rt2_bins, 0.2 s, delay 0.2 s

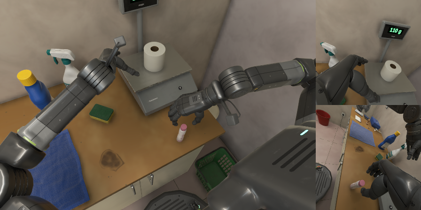R 331 -115 154, -1 0 -100, 50 87 -1, 50, tips 15 15 124, 21 79 125, 4 80 125, -12 80 122, -28 82 109. L 596 -23 246, 14 -70 -70, -98 -17 -2, 96, tips 15 16 121, 21 -106 124, 4 -110 123, -13 -111 120, -28 -108 100. Camera 112 154 738, 46 -31 -83, -50 -86 5

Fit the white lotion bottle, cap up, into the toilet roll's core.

0 128 127 119 128 128 128 153 128 128 128 128 127 128 128 127 128 128 127 128 128 127 128 128 128 128 128 128 128 0 128 128 128 128 128 128 128 128 128 128 128 128 128 128 128
